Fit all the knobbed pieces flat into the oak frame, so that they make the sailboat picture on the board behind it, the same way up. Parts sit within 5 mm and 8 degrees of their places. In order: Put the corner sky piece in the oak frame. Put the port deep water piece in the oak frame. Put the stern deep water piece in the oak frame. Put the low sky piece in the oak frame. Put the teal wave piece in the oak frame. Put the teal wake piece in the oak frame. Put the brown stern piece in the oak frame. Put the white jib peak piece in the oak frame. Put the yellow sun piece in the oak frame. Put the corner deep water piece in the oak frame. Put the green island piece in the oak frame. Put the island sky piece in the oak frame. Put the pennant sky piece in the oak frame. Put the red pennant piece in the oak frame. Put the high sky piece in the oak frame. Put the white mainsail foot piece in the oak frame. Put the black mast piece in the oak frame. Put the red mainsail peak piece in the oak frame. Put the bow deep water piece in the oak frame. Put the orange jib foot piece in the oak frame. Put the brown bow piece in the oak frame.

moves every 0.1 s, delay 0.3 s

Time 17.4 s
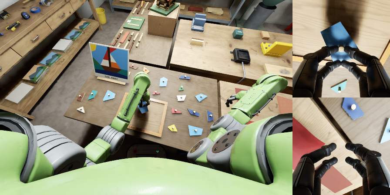C562 R640665322500600500438500579018t518483647i518517646m482517646r482483646e581613273 L500674333499600500402499521009t518512646i518487646m482493644r482507644e464628269 E500562

L527503498501512498500
L512502499500506498500
hold
hold
hold
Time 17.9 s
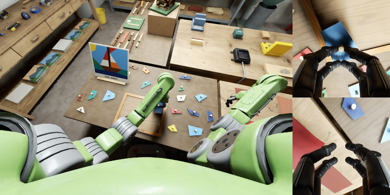C562 R640665322500600500438500579018t518483647i518517646m482517646r482483646e580613273 L523676332499600499416500555009t518512646i518487646m482493644r482507644e474625275 E500562

L499500499
Re501494501 L499503499e500495499
L499509498e499497499
L498513498501499500500
L497516498
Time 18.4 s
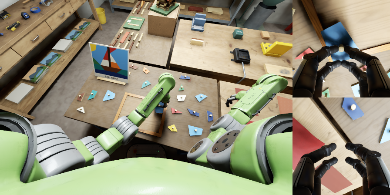C562 R640665322500600500438500579018t518483647i518517646m482517646r482483646e581612273 L524676332500600499417500555009t518512646i518487646m482493644r482507644e474625275 E500562

L499512500
L500509500
L501505499
L501502499
hold
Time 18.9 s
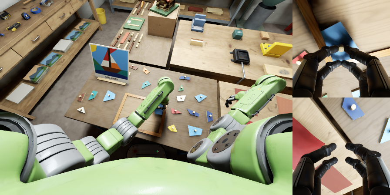C562 R640667322500600500438500579018t518483647i518517646m482517646r482483646e581613273 L524684332500600500416500555009t518512646i518487646m482493644r482507644e474627274 E500562

L500500500
hold
hold
L499500499
hold
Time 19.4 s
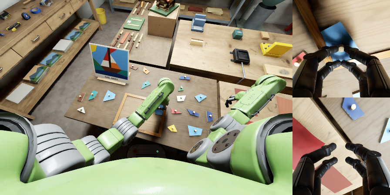C562 R640667322500600500438500579018t518483647i518517646m482517646r482483646e581613273 L525686332500600500416500555008t518512646i518487646m482493644r482507644e474628275 E500562

hold
Lt500498499i500503499m500501500r500499500
Lt500500501i500501500m500501500r500499500
Lt500501500i500499500m500499500r500501500
Lt500502500i500498500m500498500r500502500
Lt500502499i500498500m500497500r500503500
Lt500502500i500498500
Lm500496501r500504501
Lt500502500m500495501r500505501
Lm500495501r500505501
Lt500501500m500496501r500504501
Li500499500m500497501r500503501
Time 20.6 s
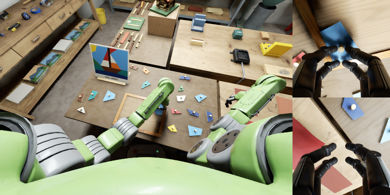C562 R640667322500600500438500579018t518483647i518517646m482517646r482483646e581613273 L525686332500600500416500555015t518515646i518484646m482489645r482511645e474628274 E500562

hold
hold
R497499502 L499495499
R494500506501499499500 L498490499
R487501516502496498500 L495483499500499500500
R479502526502494497500 L488478499500498500500
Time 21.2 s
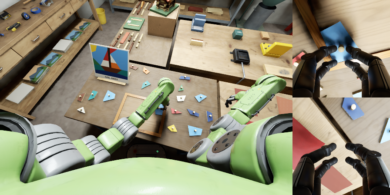C562 R639667323500600500438500579018t518483647i518517646m482517646r482483646e581613273 L525685332500600500416500555017t518517646i518483646m482484646r482516646e474627274 E500562

R473503536503493496500 L471482499500495500500
R469503541504492496500 L453489500499491500500
R468503543505492496500 L437494501499488500500
R467503544505492496500 L429495502500486500500
R468503544506491496500e493502509 L425497503500486501500e473507484
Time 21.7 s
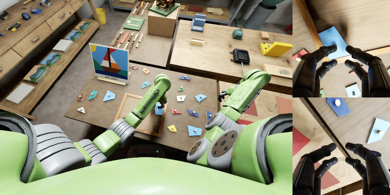C562 R629669338505600504430501572018t518483647i518517646m482517646r482483646e575616278 L513677332500600500412500548017t518517646i518483646m482484646r482516646e467627271 E500562

R468503544506491496500e493499507 L425497505499486501500e477506488
R469504543506492496500 L425497506499486501500
R469504543505492496500 L424496506500485501500
R469504543506491496500 L424496505500485501500
R468503543506491497500 L424497503500484501500
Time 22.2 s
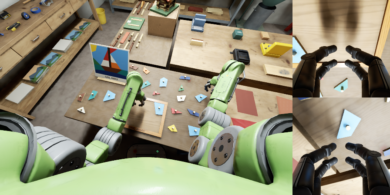C562 R614671362511598514420500561018t518483647i518517646m482517646r482483646e570616285 L477675335501600499403501525017t518517646i518483646m482484646r482516646e454630263 E500562

R468503543506491497500 L424496502500484501500
R468503543507491497500 L424496500500483502500
R469504543507492497500 L424496498500481502500
R470504542507492497500 L423496496500480501500
R473505538506492498500 L423495494500479501500
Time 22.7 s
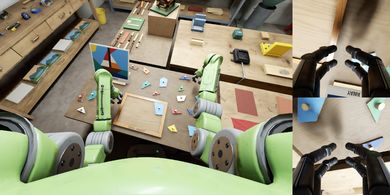C562 R597673385513596524412500547018t518483647i518517646m482517646r482483646e565615296 L438673337501600500400501497017t518517646i518483646m482484646r482516646e447629263 E500562

R477507531505493498500 L424494491500477502500
R485506521504495499500 L424494487500475502500
R492504510 L425493485500474501500
R498501502 L425493483500472501500
L427492481500471502500
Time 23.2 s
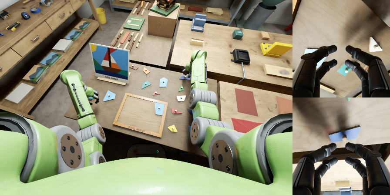C562 R585677403514593534407501536018t518483647i518517646m482517646r482483646e561610306 L399670333501600499409501459017t518517646i518483646m482484646r482516646e436625268 E500562

L434493480500471502500
L444493481500475502500
L463496486501483501500
R501500499 L481497491501490501500
R501500499 L494498496
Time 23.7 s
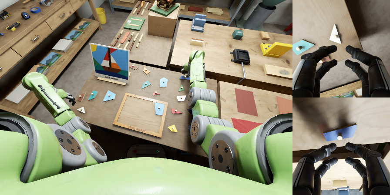C562 R584677404513593535407500536018t518483647i518517646m482517646r482483646e561610307 L364667325501600500439500421017t518517646i518483646m482484646r482516646e419619273 E500562

L499498498
hold
hold
hold
hold
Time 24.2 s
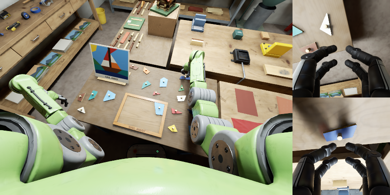C562 R584677404513593535407500536018t518483647i518517646m482517646r482483646e561610307 L359667323500600500446500416017t518517646i518483646m482484646r482516646e417618273 E500562

R501499499
L502499500
hold
hold
R501499498
hold
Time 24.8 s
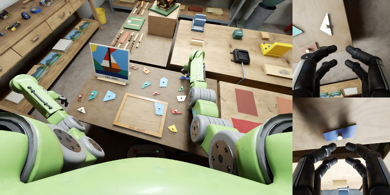C562 R584677404513593535407500536018t518483647i518517646m482517646r482483646e561610307 L359667323500600500446500416017t518517646i518483646m482484646r482516646e417618273 E500562

R501503498
R502511498
R502516498
R502517499
R501514499t500502500i500498500m500498500r500502500
R500509499t500505498i500493498m500493498r500507498
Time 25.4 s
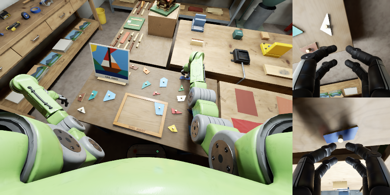C562 R585681404513593535407500536018t518483647i518517646m482517646r482483646e561611307 L359667323500600500446500416017t518517646i518483646m482484646r482516646e417618273 E500562

R500503499t500501500i500499500m500499500r500501500
Rt500504498i500495498m500495498r500505498
Rt500504499i500495498m500495498r500505498
hold
hold
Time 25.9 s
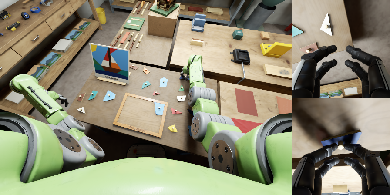C562 R585686404513593535407500536012t518486646i518513646m482513646r482487646e562611308 L359667323500600500446500416017t518517646i518483646m482484646r482516646e417618273 E500562

Rt500503499i500495499
Rt500504499m500499500r500501500
hold
Rm500499500r500501500
Ri500494498m500499500r500501500
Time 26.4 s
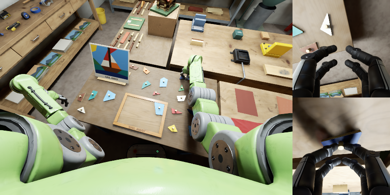C562 R585686404513593535407500536009t518487646i518512646m482508644r482492644e561611308 L359667323500600500446500416017t518517646i518483646m482484646r482516646e417618273 E500562

hold
R501493498
R500486498
R498476496501498500500
R495470490500495500500
R487476477500489500500
R477486464500482500500
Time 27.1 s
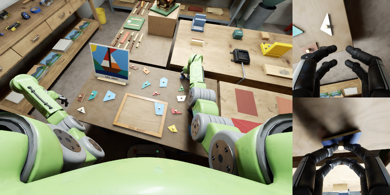C562 R585682404513593535406500535009t518487646i518512646m482508644r482493644e561612306 L359667323500600500446500416017t518517646i518483646m482484646r482516646e417618273 E500562

R468496453499476500500
R463498448499473500500
R459501445499471500500
R457501446499470501500
R456501447499469501500
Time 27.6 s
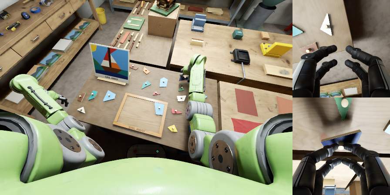C562 R574673388503593538400501507009t518487646i518512646m482508644r482493644e556622286 L359667323500600500446500416017t518517646i518483646m482484646r482516646e417618273 E500562

R456501448499469501500
R455501449499468501500
R454501451499467501500
R452501454499466500500
R451501458499465500500
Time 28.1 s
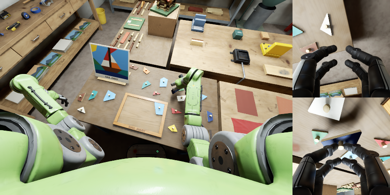C562 R551673361484593534411501455009t518487646i518512646m482508644r482493644e551628262 L359667323500600500446500416017t518517646i518483646m482484646r482516646e417618274 E500562

R450500463499464501500
R450501467499464501500e497494494 Le500501500
R451500471499463501500e497493500
R453501472499463501500
R455500471500463501500
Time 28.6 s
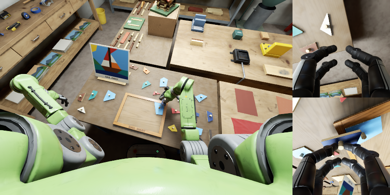C562 R525674339468593518453501412009t518487646i518512646m482508644r482493644e548627252 L359667323500600500446500416017t518517646i518483646m482484646r482516646e417618274 E500562

R457500469500463501500 L501499498
R456500468499463501500
R453500469499464501500
R449500471499465501500
R444499473500466501500
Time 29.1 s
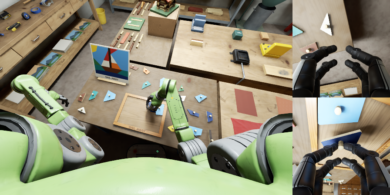C562 R501675324464593495516501401009t518487646i518512646m482508644r482493644e546626254 L359668323500600500446500416017t518517646i518483646m482484646r482516646e417619274 E500562

R443499474500467501500
R445500474500467501500
R451501476499469501500
R461502478500474501500
R475504484500482501500
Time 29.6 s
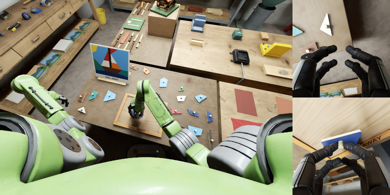C562 R473675309474593474570500429009t518487646i518512646m482508644r482493644e534622264 L359668323500600500446500416017t518517646i518483646m482484646r482516646e417619274 E500562

R488504491500490501500
R496502496
hold
hold
hold
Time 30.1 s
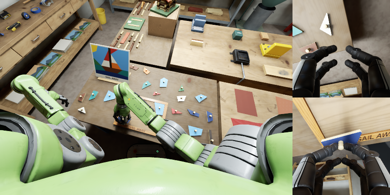C562 R459677301484593466590500457009t518487646i518512646m482508644r482493644e525620269 L360668323500600500446500416017t518517646i518483646m482484646r482516646e418619274 E500562

hold
hold
R502505501500501500500
R503511502
R503514501500501500500
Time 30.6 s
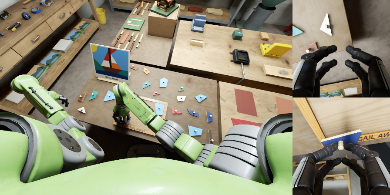C562 R458677301484593466590500457009t518487646i518512646m482508644r482493644e525620269 L360668323500600500446500416017t518517646i518483646m482484646r482516646e418619274 E500562

R502513500
R501511499
R500507499
R499504498
R499501498
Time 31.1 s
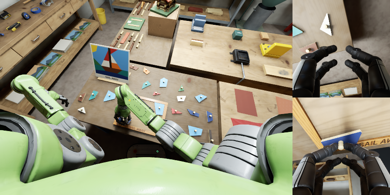C562 R459683302484593466590499455009t518487646i518512646m482508644r482493644e525622269 L360668323500600500446500416017t518517646i518483646m482484646r482516646e418619274 E500562

R500500498
R500500498
hold
R501500499
hold
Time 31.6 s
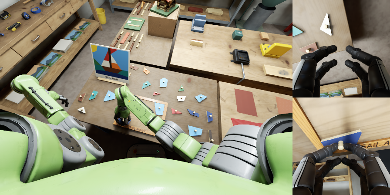C562 R458685301484593466590500455009t518487646i518512646m482508644r482493644e525622269 L360668323500600500446500416017t518517646i518483646m482484646r482516646e418619274 E500562

hold
hold
hold
R502500499
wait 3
Rt500503499i500497499
Rt500501500i500500501
Rt500499500i500501500m500501500r500499500
Rt500498500i500502500m500502500r500498500
Rt500497500i500502499m500503500r500497500
Rt500498500
Rm500504501r500496501
Ri500502501m500505502r500495502
Rt500499500m500505502r500495502
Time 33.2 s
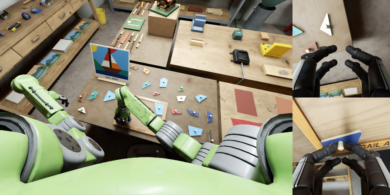C562 R459685301484593466590500455014t518484646i518514646m482510644r482491644e525623269 L360668323500600500446500416017t518517646i518483646m482484646r482516646e418619274 E500562

Rr500496502
Rm500502501
hold
Rm500501500r500499500
R501497499m500501500
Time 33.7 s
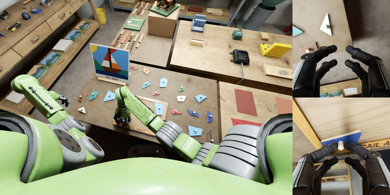C562 R458685301484593467590500455017t518483646i518516647m482516646r482484647e525623269 L360668323500600500446500416017t518517646i518483646m482484646r482516646e418619274 E500562

R501493499
R503487500
R506481501501501500500
R515480502502504499500
R529487505502508499500
R541494510503512498500
R549498515503515497500
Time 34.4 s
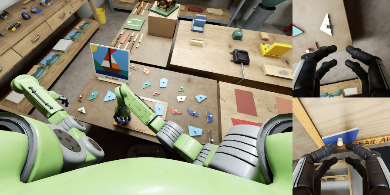C562 R460679302483593468589500454017t518483646i518516647m482517646r482483647e527621267 L360668323500600500446500416017t518517646i518483646m482484646r482516646e418619274 E500562

R553500520503516497500
R554501524503517496500
R554501525503516496500
R555501525503515496500
R556501524503515496500
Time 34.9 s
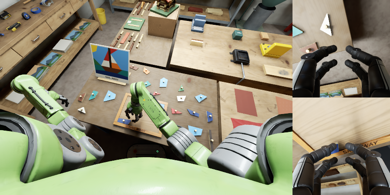C562 R482676310479595477575501434017t518483646i518516647m482517646r482483647e540623260 L359668323500600500446500416017t518517646i518483646m482484646r482516646e417619274 E500562

R557500523503514496500
R557500521502513496500
R558500519502513495500
R559501514502513495500
R559501510503512495500
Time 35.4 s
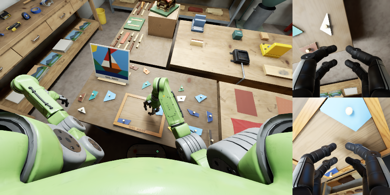C562 R511677323480597488555501416017t518483646i518516647m482517646r482483647e546623257 L359668323500600500446500416017t518517646i518483646m482484646r482516646e417619274 E500562

R559501506502511495500
R561501502502510495500
R562501498501509495500
R562501496501507495500
R561501494501506495500
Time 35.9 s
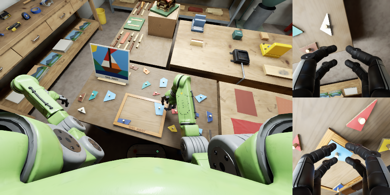C562 R541677329485599495535500406017t518483646i518516647m482517646r482483647e549622256 L359668323500600500446500416017t518517646i518483646m482484646r482516646e417619274 E500562

R562501491501506495500
R562500488501505495500
R561500485501504495500
R560500481501505495500
R559501478500505496500
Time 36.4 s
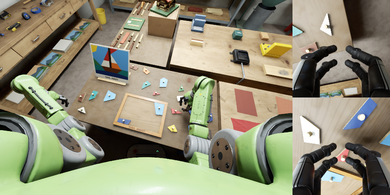C562 R573678327491600498523500403017t518483646i518516647m482517646r482483647e553621255 L359668323500600500446500416017t518517646i518483646m482484646r482516646e417619274 E500562

R555502478500505496500
R549503479500505496500
R537504484500504496500
R522505489
R511504495
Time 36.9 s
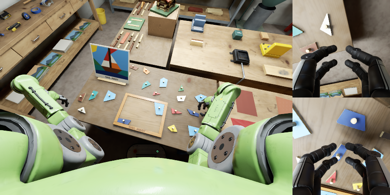C562 R602678317497600500514500401017t518483646i518516647m482517646r482483647e557621256 L359668323500600500446500416017t518517646i518483646m482484646r482516646e417619274 E500562

hold
R501500499
hold
hold
R500507498
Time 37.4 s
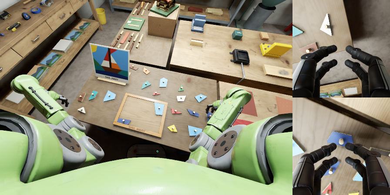C562 R610680314500600500512500401017t518483646i518516647m482517646r482483647e559622257 L359668323500600500446500416017t518517646i518483646m482484646r482516646e417619274 E500562

R499514497
R499518498
R501516499t500502500i500498500m500498500r500502500
R501512499t500502499i500496499m500496499r500504499
R500507499t500505498i500492497m500493497r500508497
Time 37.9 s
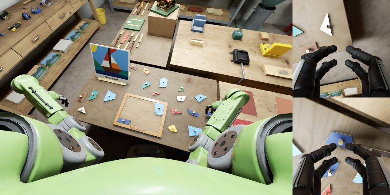C562 R610683313500600500512500401017t518483646i518516647m482517646r482483647e558623256 L359668323500600500446500416017t518517646i518483646m482484646r482516646e417619274 E500562

R500503499t500500501i500499500m500499500r500501500
Rt500502500i500496499m500497499r500504499
Rt500503499i500495499m500497499r500504499
Rt500505498i500494498m500495498r500505498
Rm500496499
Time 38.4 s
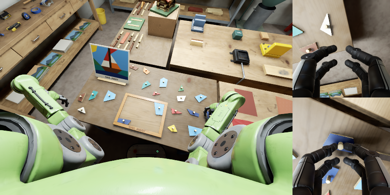C562 R610688313500600500512500401011t518485646i518513646m482512645r482488645e558625256 L359668323500600500446500416017t518517646i518483646m482484646r482516646e417619274 E500562

hold
Rr500501500
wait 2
R501494499
R500487499
R497477501500499500500
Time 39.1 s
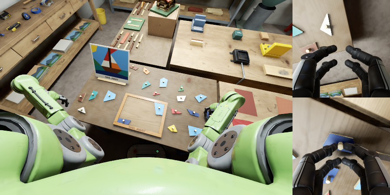C562 R610688313500600500512500401009t518486646i518511645m482508644r482493644e558625256 L359668323500600500446500416017t518517646i518483646m482484646r482516646e417619274 E500562

R490471504500497500500
R476476510500492500500
R460487517500487500500
R447495523500483501500
R440498527500480501500
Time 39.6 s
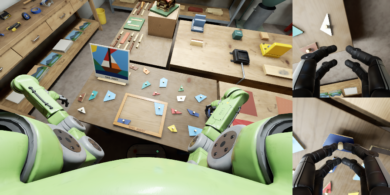C562 R605677315501600500517500402009t518486646i518511646m482508644r482493644e556621255 L359668323500600500446500416017t518517646i518483646m482484646r482516646e417619274 E500562

R437500527500478501500
R436501526500478501500
R435500520500478501500
R432500513500477501500
R431500504501477501500
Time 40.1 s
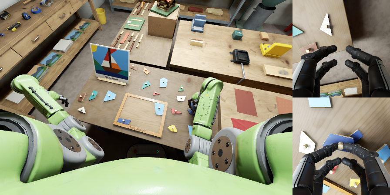C562 R575676329501600499550499414009t518486646i518511646m482508644r482493644e552621255 L359668323500600500446500416017t518517646i518483646m482484646r482516646e417619274 E500562

R430500496501478502500
R431500487500478502500
R433500480500478501500
R436500472500480501500
R439501465500482502500
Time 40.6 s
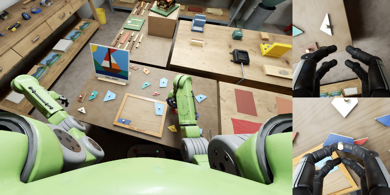C562 R539676330501600500580499441009t518486646i518511646m482508644r482493644e548622254 L359668323500600500446500416017t518517646i518483646m482484646r482516646e417619274 E500562

R440501461500483502500
R441500459500484501500
R441500460499484501500
R443500462499483501500
R448502465499482502500
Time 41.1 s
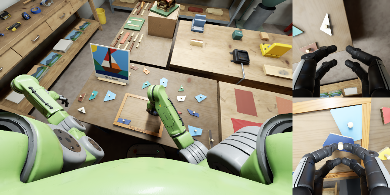C562 R506676313502600501595499470009t518486646i518511646m482508644r482493644e547622248 L359668323500600500446500416017t518517646i518483646m482484646r482516646e417619274 E500562

R456503470499483502500
R471504479499488501500
R485503489500493501500
R495503495
R500501498
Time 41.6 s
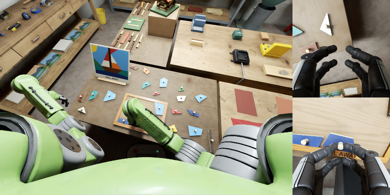C562 R482678297502600500600498498009t518486646i518511646m482508644r482493644e543623250 L359668323500600500446500416017t518517646i518483646m482484646r482516646e418619274 E500562

hold
R501499500499500501500t500504499i500494498
hold
hold
R500506498
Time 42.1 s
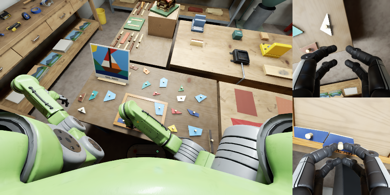C562 R480678296500600500600500500009t518486646i518511646m482508644r482493644e542624251 L359668323500600500446500416017t518517646i518483646m482484646r482516646e417619274 E500562

R499512497
R500515497501501500500
R501514498
R500511499
R499507499
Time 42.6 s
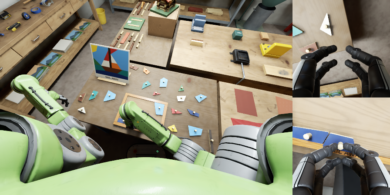C562 R480682295501600500600499500009t518486646i518511646m482508644r482493644e542625251 L359668323500600500446500416017t518517646i518483646m482484646r482516646e417619274 E500562

R499504498
R498501498
hold
R500501499
hold
